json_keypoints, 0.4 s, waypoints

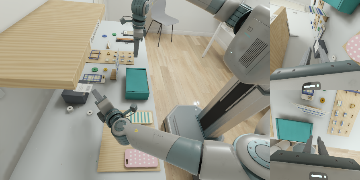R 657 -155 962, 0 -1 -100, 1 -100 1, 22. L 848 156 929, 51 -81 -28, -37 9 -92, 32. Base. Camera 718 538 1410, -8 -65 -75, -100 3 8
{"right": {"points": [656.9, -154.6, 1081.9, 656.6, -134.2, 961.8, 657.1, -176.5, 962.1]}, "left": {"points": [786.5, 253.7, 962.6, 838.3, 158.8, 904.3, 857.7, 154.1, 952.8]}, "base": [0.0, 0.0, 0.000]}

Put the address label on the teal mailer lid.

{"right": {"points": [657.0, -154.9, 1081.7, 656.7, -134.4, 961.6, 657.1, -176.7, 961.8]}, "left": {"points": [824.1, 205.7, 907.9, 875.3, 103.2, 863.7, 889.9, 102.2, 914.0]}, "base": [0.1, 0.0, 0.000]}
